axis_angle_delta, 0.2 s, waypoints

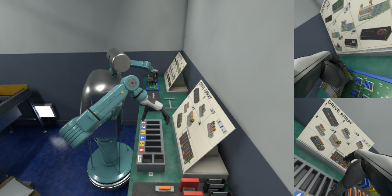R 339 -419 241, 0 0 -100, 94 -35 0, 96, tips 15 -12 123, 21 106 124, 4 106 125. L 540 469 59, 10 9 -99, -73 -67 -13, 12, tips 16 -33 123, 24 -60 125, 7 -60 124. Base. Camera 221 -966 701, 13 85 -52, 99 -17 -3

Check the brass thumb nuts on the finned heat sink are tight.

right position: 0.0 0.0 0.0; thumb: 0.0 0.0 0.0; index: 0.0 0.0 0.0
left position: 0.0 0.0 -0.1; rotation: 0.00 0.00 -1.00 2.0; gripper: 0.0; thumb: 0.3 -3.0 -1.4; index: -0.4 1.8 -0.7; middle: -0.1 1.5 -0.7
base: 0.0 0.0 0.0
